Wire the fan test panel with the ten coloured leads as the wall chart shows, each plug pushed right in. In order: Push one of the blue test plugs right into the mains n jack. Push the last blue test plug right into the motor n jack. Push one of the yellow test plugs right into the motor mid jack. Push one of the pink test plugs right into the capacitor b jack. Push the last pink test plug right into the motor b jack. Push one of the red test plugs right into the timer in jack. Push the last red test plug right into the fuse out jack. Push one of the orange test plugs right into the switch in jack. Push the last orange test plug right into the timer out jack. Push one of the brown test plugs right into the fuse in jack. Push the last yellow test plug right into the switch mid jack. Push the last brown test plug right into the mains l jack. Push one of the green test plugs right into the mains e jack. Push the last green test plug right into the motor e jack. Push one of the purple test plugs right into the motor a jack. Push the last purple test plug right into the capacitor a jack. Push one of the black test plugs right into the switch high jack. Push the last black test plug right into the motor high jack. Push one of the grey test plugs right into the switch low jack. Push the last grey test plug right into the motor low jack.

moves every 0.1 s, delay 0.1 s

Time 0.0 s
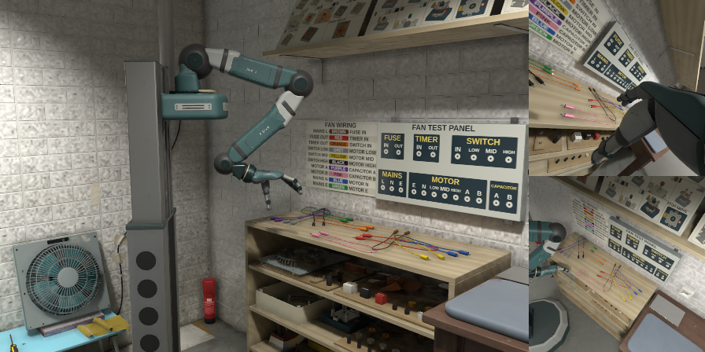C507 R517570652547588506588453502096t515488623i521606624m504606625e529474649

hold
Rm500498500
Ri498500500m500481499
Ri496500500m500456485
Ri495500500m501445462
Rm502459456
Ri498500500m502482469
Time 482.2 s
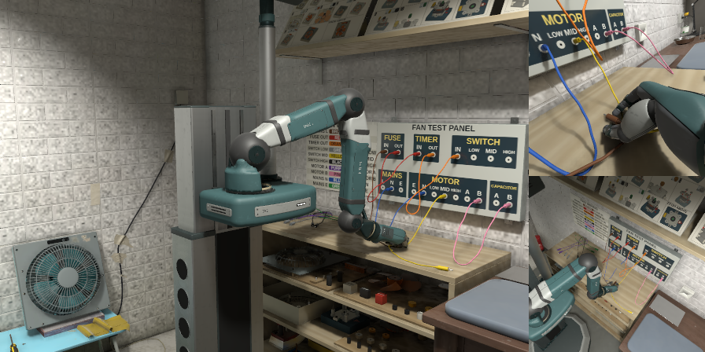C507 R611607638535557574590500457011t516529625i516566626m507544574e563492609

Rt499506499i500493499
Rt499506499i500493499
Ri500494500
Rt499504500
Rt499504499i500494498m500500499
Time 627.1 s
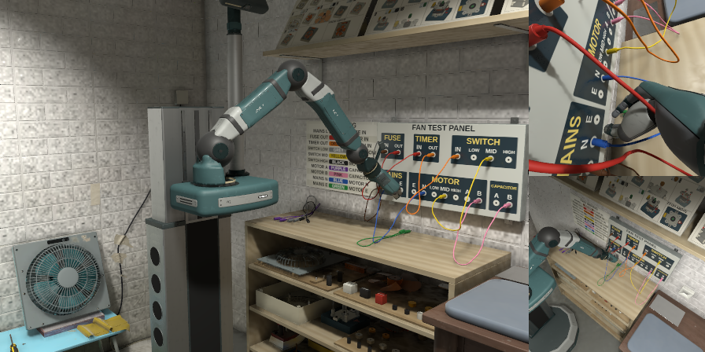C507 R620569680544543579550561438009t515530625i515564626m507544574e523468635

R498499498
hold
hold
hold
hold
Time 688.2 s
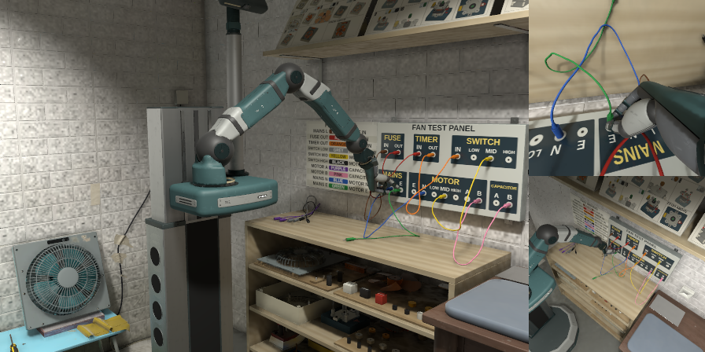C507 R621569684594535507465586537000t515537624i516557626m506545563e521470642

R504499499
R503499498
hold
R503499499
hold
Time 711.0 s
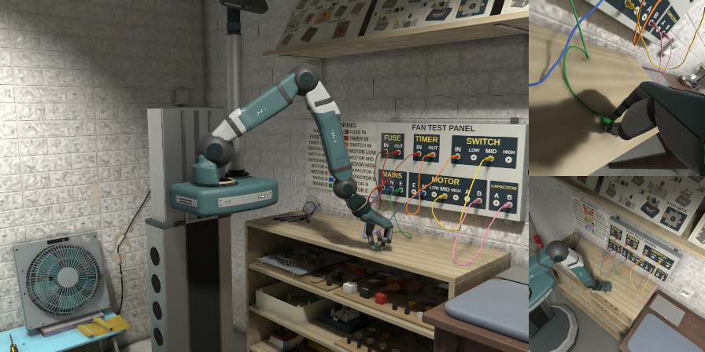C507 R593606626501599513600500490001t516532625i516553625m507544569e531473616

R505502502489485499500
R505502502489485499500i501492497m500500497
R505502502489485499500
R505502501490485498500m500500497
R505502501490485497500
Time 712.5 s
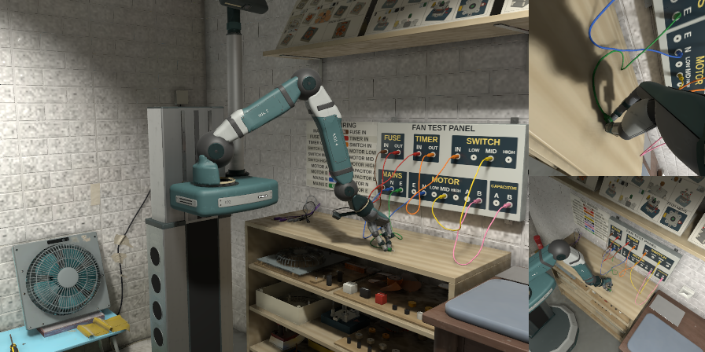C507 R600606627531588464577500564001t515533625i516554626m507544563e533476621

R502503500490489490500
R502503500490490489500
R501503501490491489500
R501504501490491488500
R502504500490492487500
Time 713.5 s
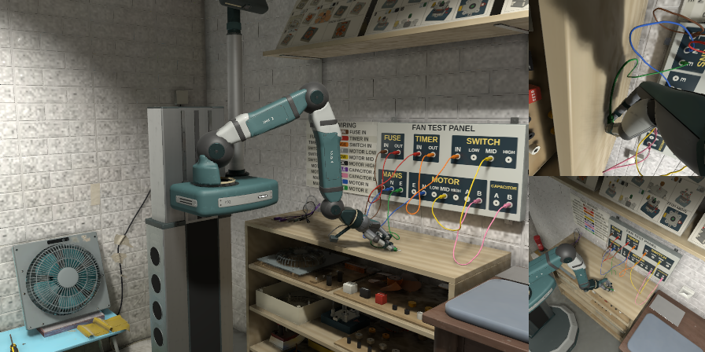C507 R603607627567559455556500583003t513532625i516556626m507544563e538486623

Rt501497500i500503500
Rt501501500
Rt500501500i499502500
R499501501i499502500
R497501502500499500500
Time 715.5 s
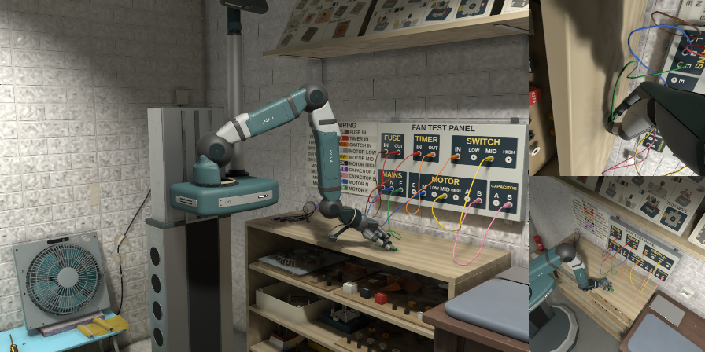C507 R602606628567559455555500583001t514534624i516556625m506544566e538485624

R499486500t501507498i501494498m500501498
R500493500
hold
Rm500500501
hold
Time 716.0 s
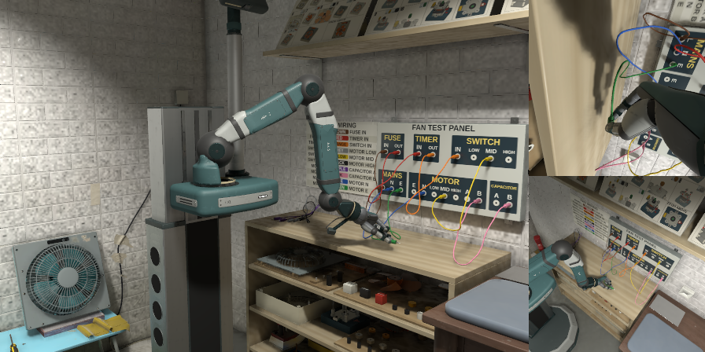C507 R601601628567559456555500583002t514534624i516556625m506545564e535480623

R500498500498499500500
R500496501494497501500
R499493502491495502500
R499492502490494502500
R499491502489493502500
R499491502489493502500
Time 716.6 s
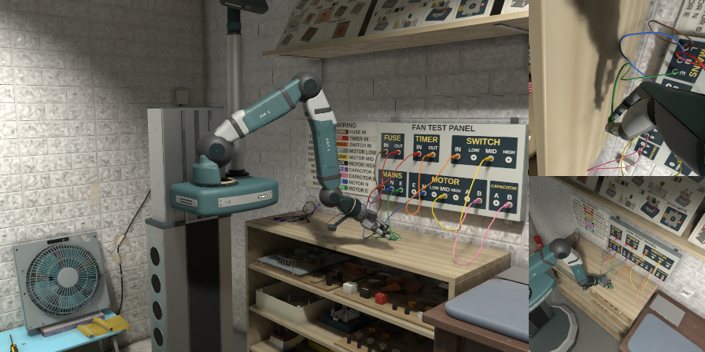C507 R601598629569555454549510586002t514534624i516556625m506545564e533477624

R499491502489493502500
R500491502489493502500
R500491501489492502500
R499491501489492502500
R499491501490492502500
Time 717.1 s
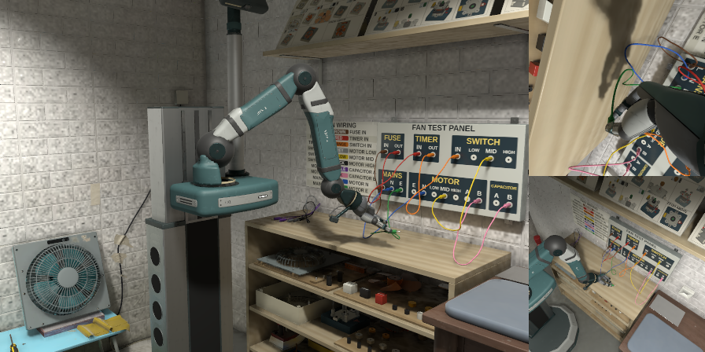C507 R601593630574548453536530588002t514534624i516556625m506545564e529471624

R500491502490493502500
R500491502490492502500
R500491502490492502500
R501492502490492502500
R501491503490492502500
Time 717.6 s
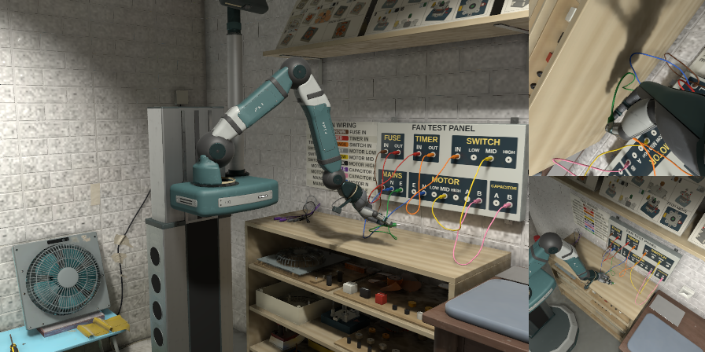C507 R601588631579542456521549585002t514534624i516556625m506545564e524466624

R501491504490491502500
R502491504491491502500
R502492504491492502500
R502492504491491502500
R503491505491491501500
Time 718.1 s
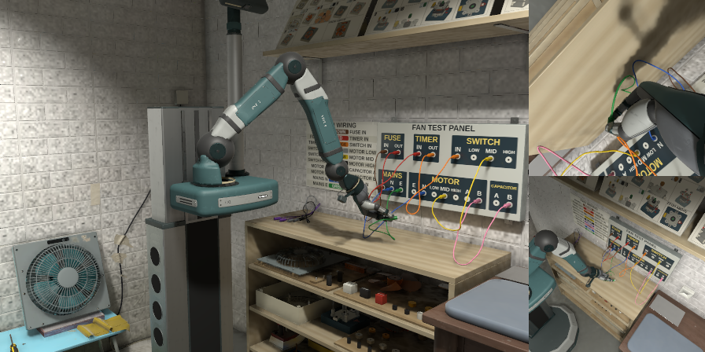C507 R602583633584538462506564577002t514534624i516556625m506545564e521463624

R504491506491491501500
R504491506491490501500
R504491507491490501500
R504491507491490501500
R504491506491490501500
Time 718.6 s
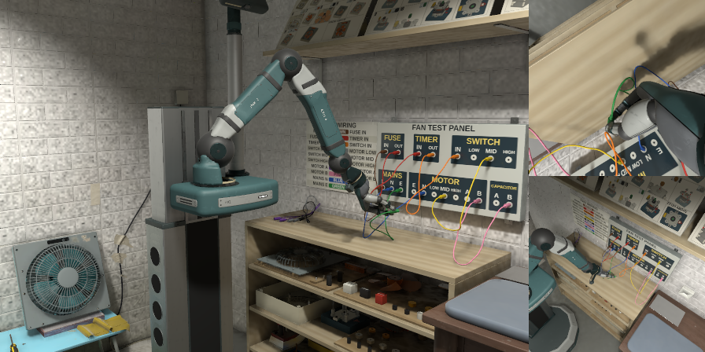C507 R605578637590534472491576564002t514534624i516556625m506545564e518460625

R504491506492490501500
R505491507492490501500t502508498
R505491507492490502500
R505491506492490502500
R505491507492490501500
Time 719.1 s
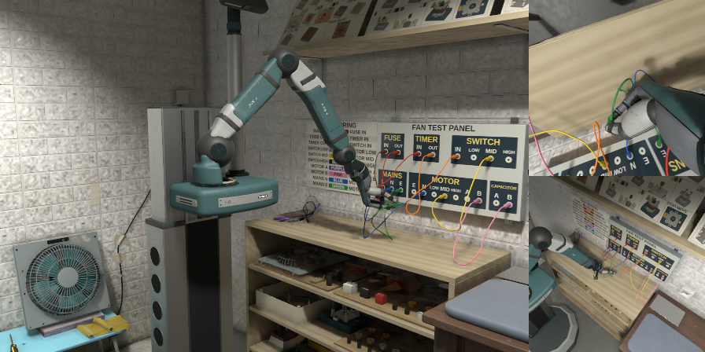C507 R607573641593533484478585548002t515534624i516557625m506545564e516458625

R506491508492489501500
R509492511492489501500
R514492515493490501500
R518495520495491501500
R522498525498494500500
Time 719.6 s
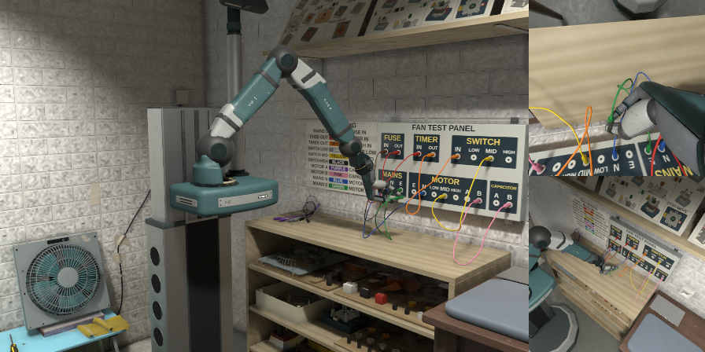C507 R612569647594534498469590530002t515534624i516557625m506545564e515459626

R522500530500495500500
R518502533500495500500
R515502531500496500500
R513502529500496499500
R511502523500497499500
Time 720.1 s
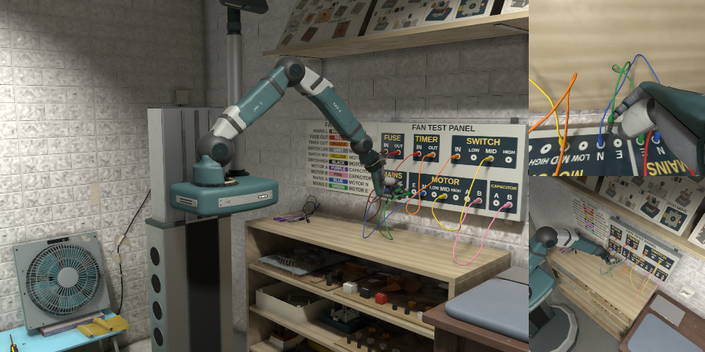C507 R623569663594534507465590525002t515534624i516557625m506545564e521466633

R508501516
R504500508500499500500
R501500503
hold
hold
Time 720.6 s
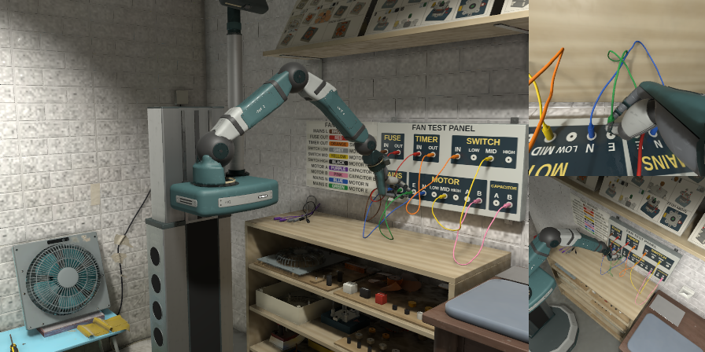C507 R627570670594534510465591524002t515534624i516557625m506545564e524470636

hold
hold
R500499501497496499500
R501499502495492499500
R501500502496494499500
R501500502
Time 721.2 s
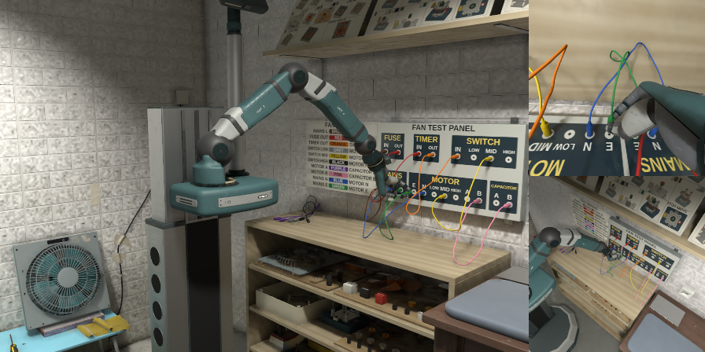C507 R627569671593533514465592518002t515534624i516557625m506545564e524470636

R501500501
R501500500
hold
R500500500
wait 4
R501500499
hold
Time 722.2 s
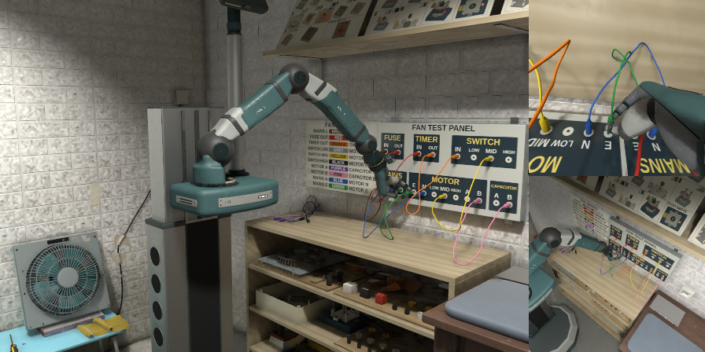C507 R627569672593533515465592516002t515534624i516557625m506545564e524470636

hold
R500499500
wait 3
R500499500
hold
R501499501
hold
R501500501
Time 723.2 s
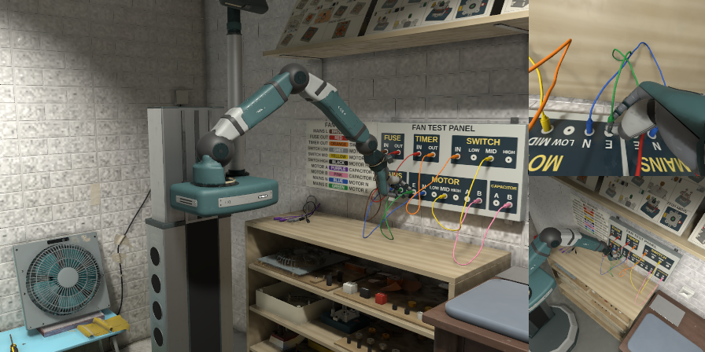C507 R628569672593533515465592516002t515534624i516557625m506545564e524470636

R501500501
R501500501
hold
hold
hold
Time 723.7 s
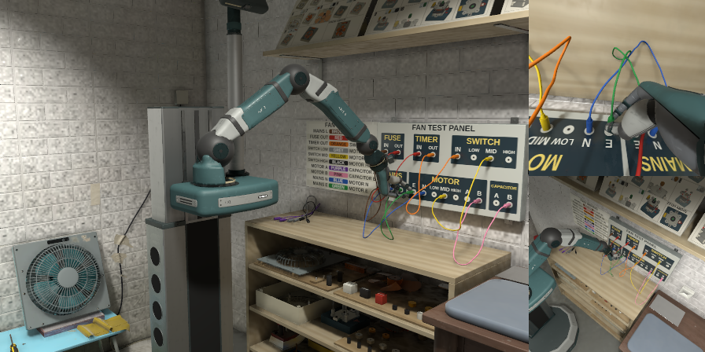C507 R628569672593533515465592516002t515534624i516557625m506545564e525471637

R501499501
hold
R501500501
R502500501t501508498i501492498
R502499501t501507498i501493498
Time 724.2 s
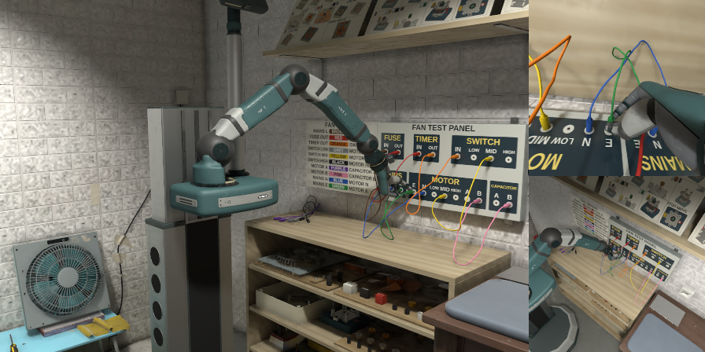C507 R629569672593533515465592516001t515534624i516556625m506545564e525471637

R502499501
R502500502t500507498
Rt500508498i501491497
Rt500510498i501490497m500500499
Rt500511497i502489496
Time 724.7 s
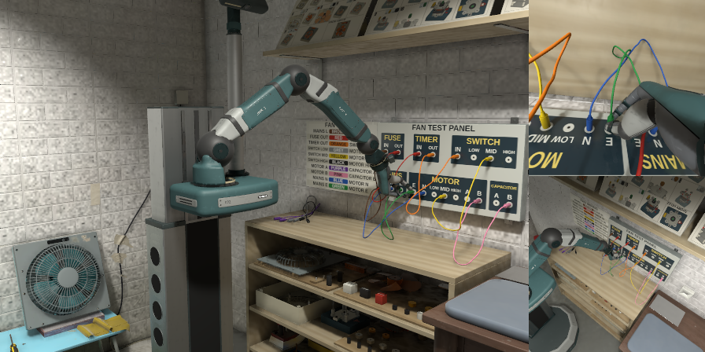C507 R629569673593533515465592516001t516534624i516557626m506545564e525471637

Rt500512496i502488495
Rt500514496i502486495m500500499
Rt501515495i503485495
R501500501t501516495i503484494
R502500502
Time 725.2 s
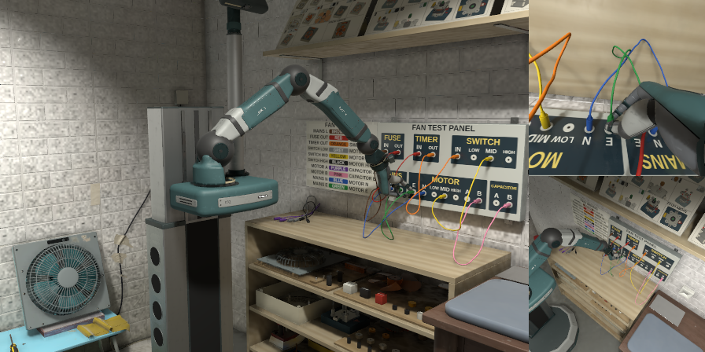C507 R629569673593533515465592516000t516535625i516556626m507545563e525471637

hold
R503500502
hold
R503501502
hold
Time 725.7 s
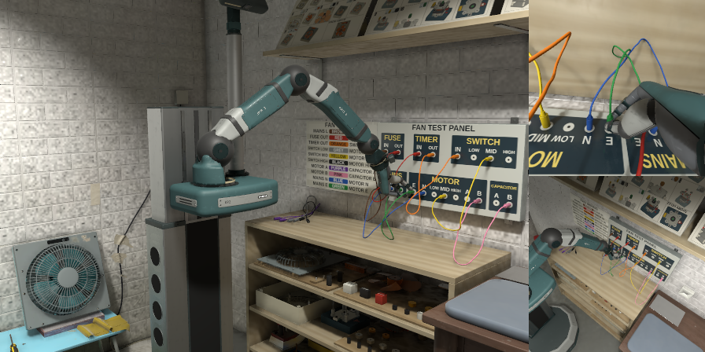C507 R629569673593533515465592516000t517535625i517556626m507545563e525472637

hold
R502501503
hold
R502501503
R501502502500500500500
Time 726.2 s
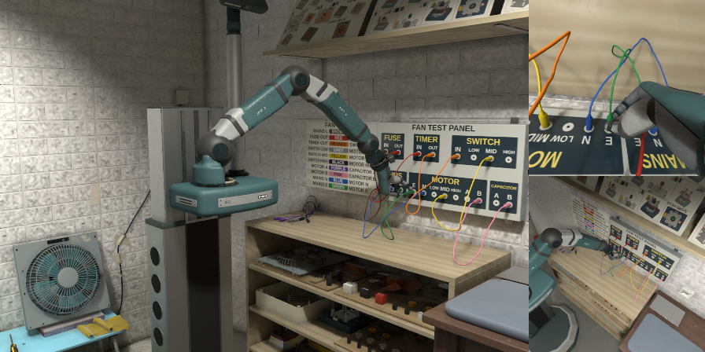C507 R630569673593533515465592516000t517535625i517556626m507545563e525472637

R501501502
R501501502
hold
hold
hold
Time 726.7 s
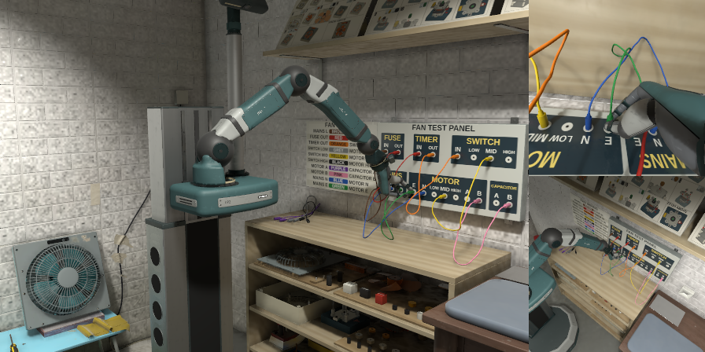C507 R630569674593533515465592517000t517535625i517556626m507545563e525472637

R502501502
hold
R503501502
hold
R502501502
hold
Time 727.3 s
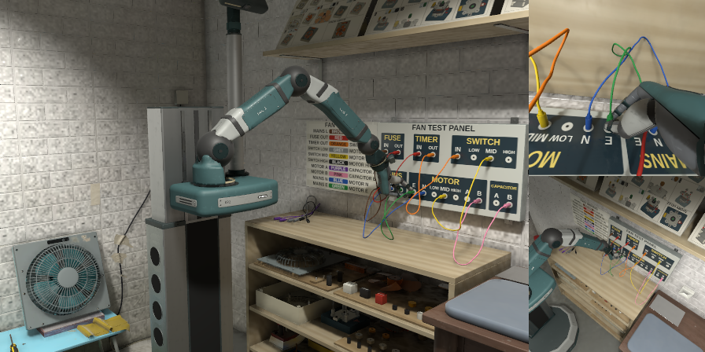C507 R630569674593533515465592517000t517535625i517556626m507545563e526472637

hold
R501500500
hold
hold
hold
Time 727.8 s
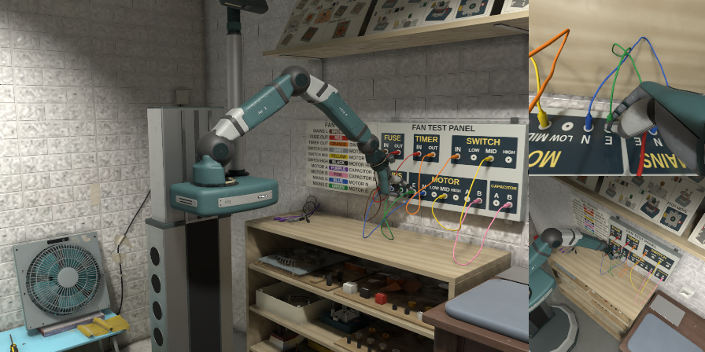C507 R630569674593533515465592516000t517535625i517556626m507545563e525472637

R500500500
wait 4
Rt499511496i501490496m500500502
Rt498502499i499500499m500499507
Rt498496500i499506500m500500507
Rt498496500i499507500m500499505
Rt498496500i499506500m500500502
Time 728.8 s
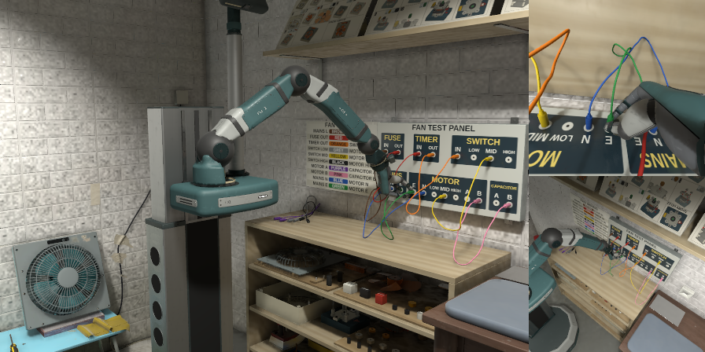C507 R630569674593533515465592516003t516533624i516559625m507544569e525472637

Rt500498500i500503500m500500503
hold
R500500500501501499500i500499500m499500503
R501502500503502496500m499500503
R501503499506503493500
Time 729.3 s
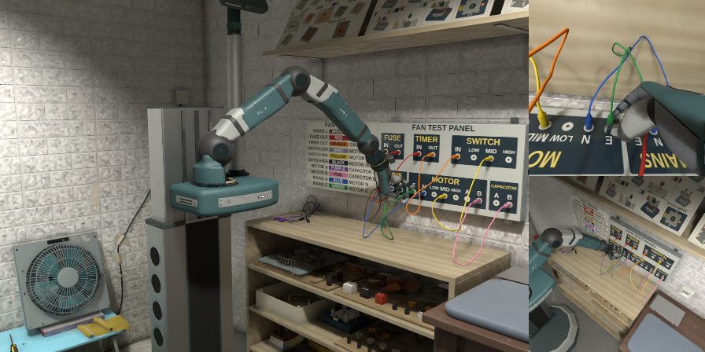C507 R630569674594532515466592518008t515530624i515563625m506544573e525472637

R501502498507504493500m500500502
R500501497506504494500
R500501497503502496500
R500500499
hold
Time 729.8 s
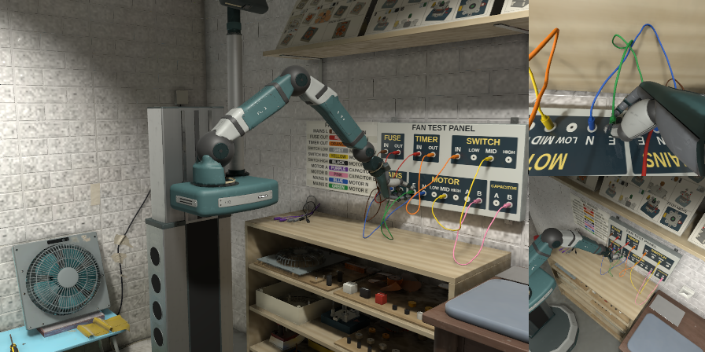C507 R630570673597521512477593528007t515530625i515563625m506544575e525472637

Rt500505500i501495500m500500499
hold
Rt500505500i501495500
Ri500495500
Rt501508498i501492498m500500499
Rt502519494i503482493m500500497
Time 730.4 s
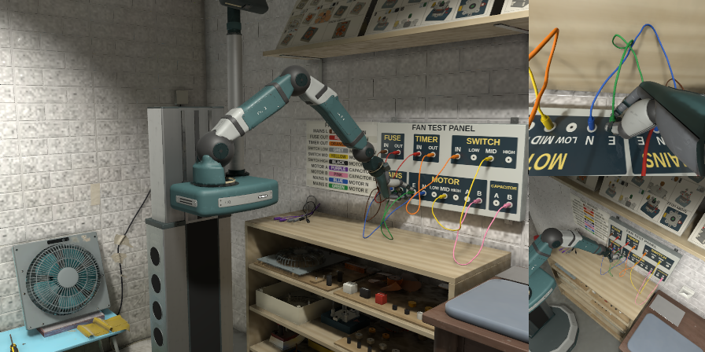C507 R630570673597521512477593527002t515534625i516558626m506544575e525472637

Rt503528488i505473487
Rt503529487i505472486m500500497
Rt503529487m500500497
R501499501t503529487i505472486m500500497
R503498502i506471485m500500497
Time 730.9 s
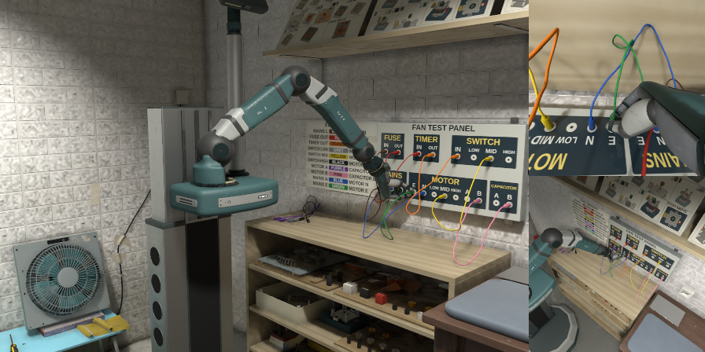C507 R630570673597521512477593527000t515537624i516556626m506544571e525472637

R504498504t504531485i506470484m500500497
R506498505m500500497
R508498507m500500497
R509498508m500500497
R509497508500499499500
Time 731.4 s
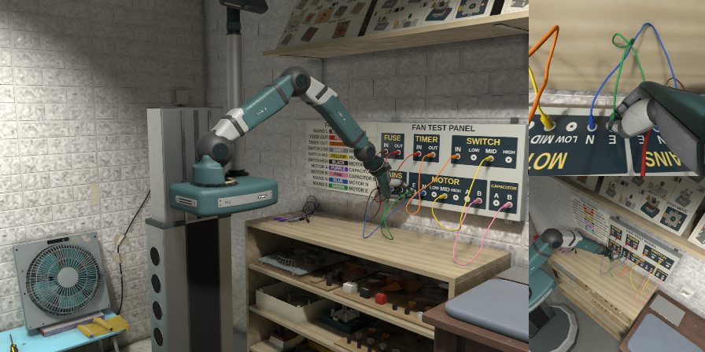C507 R631570673597522512476593527000t516537624i516556626m506544566e526473637

R509497508m500501498
R507497506
hold
hold
R503498502t502529486
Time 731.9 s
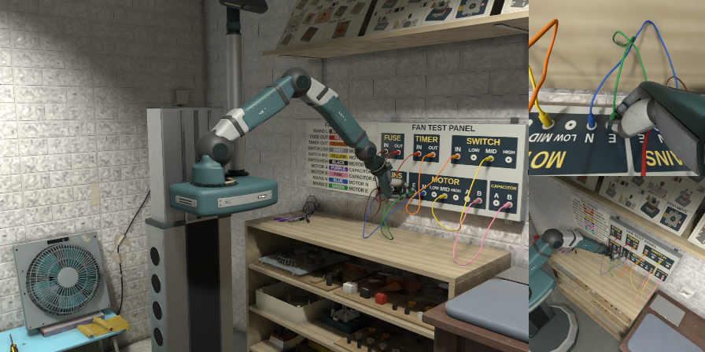C507 R632570674597522513476593527000t517537624i517557626m506545563e526473638

R499499499501501499500t500521491i503479490m500500502
R499499499t499505498i501495497m500499503
R498499499t499495500i499505500m500499509
R490498496t498490500i496510500m500499509
R479496494500499500500t499489500i497510500m500500510
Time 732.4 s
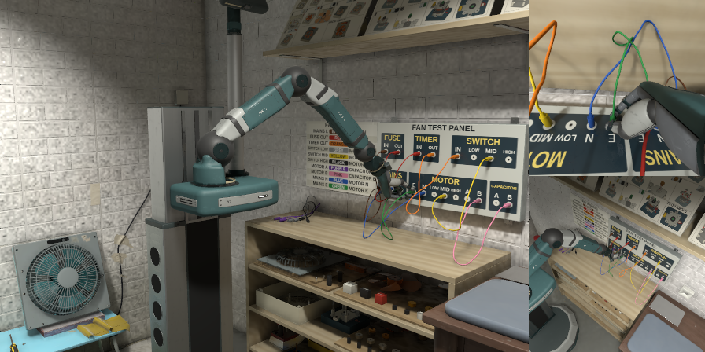C507 R631570674597521512476593528002t516534624i517560625m506544569e526473637

R468494487t499493500i498506500m500501505
R463494478500501500500t500498500i499501500m500500504
R464495467501504501500t500501500m500500499
R466495461501506502500
R466495460503509504500
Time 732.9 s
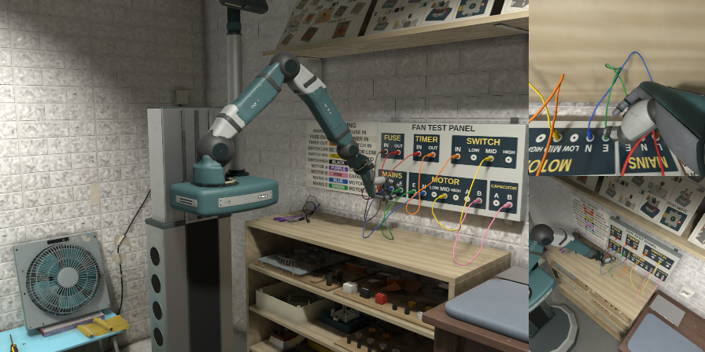C507 R613567662597521509477593529013t515527624i515567626m506544576e517462633

R464495464506512507500m500500499
R466496472508514508500
R470498480510515508500
R475500489511515507500
R479500495511515506500
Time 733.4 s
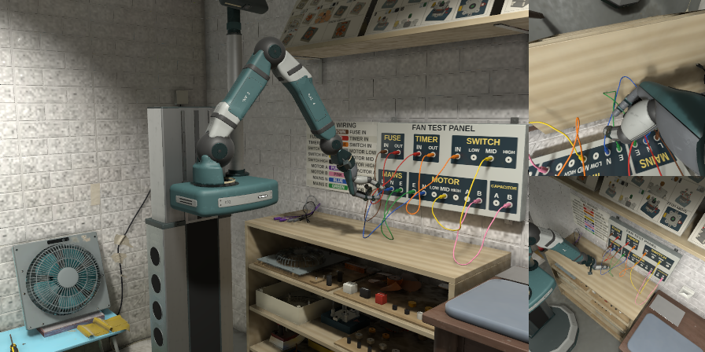C507 R595565647594533490475585547013t515527624i515566626m506544575e505452625

R482500499511514506500
R484501502511514506500
R485502504512514505500
R486501505512514505500
R487501506512514505500
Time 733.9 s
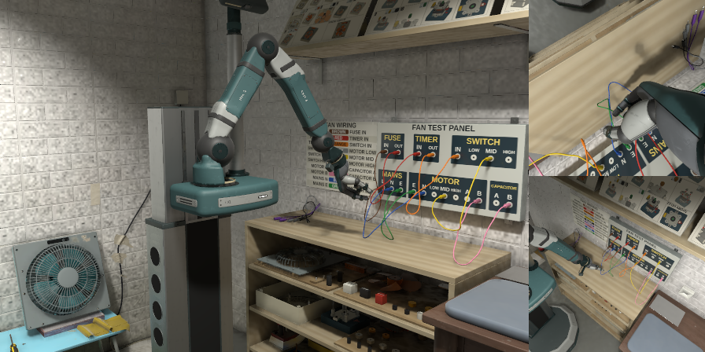C507 R586566647585546474483570570013t515527624i515566626m506544575e500448625

R487502507512514505500
R488502507512514505500
R488501507512514505500
R488502508512514505500
R489502509512514505500
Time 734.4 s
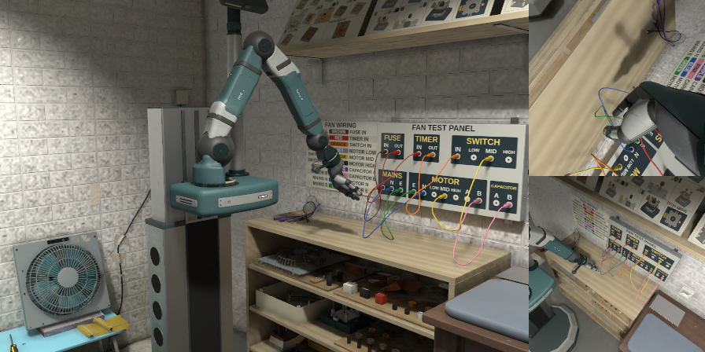C507 R578568650572560465499551586013t515527624i515566626m506544575e497447625

R490502509511514505500
R490502508511514505500
R490502508512514505500
R491502509512514504500
R491503509511513505500
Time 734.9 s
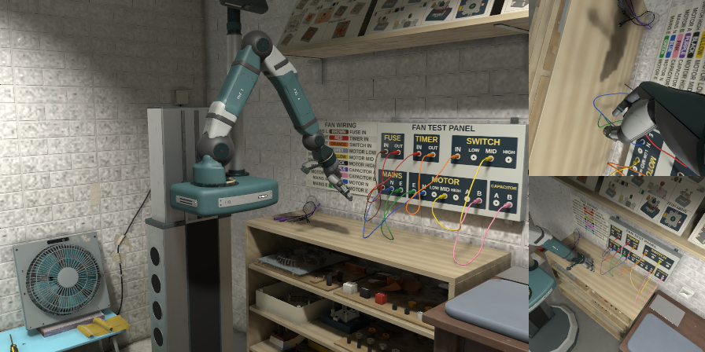C507 R572570654556574463519532593013t515527624i515566626m506544575e495447626

R491503509511514505500
R492502509512514505500
R493502510512514505500
R493503510512514505500
R493503510512514505500
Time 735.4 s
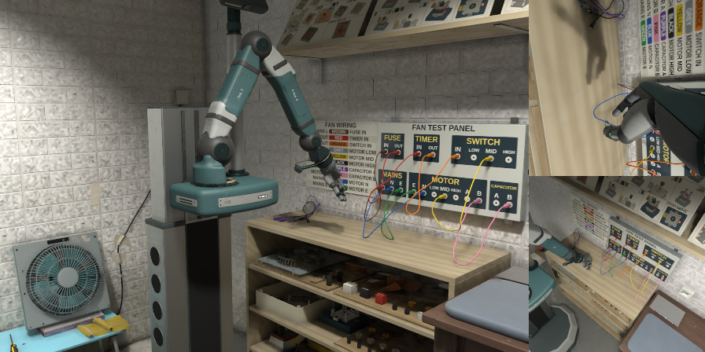C507 R568572659539586468542515590013t515527624i515566626m506544575e495447627

R493503510511514505500
R493503510511514505500
R494504510512514505500
R494504510512514506500
R494504510512514506500
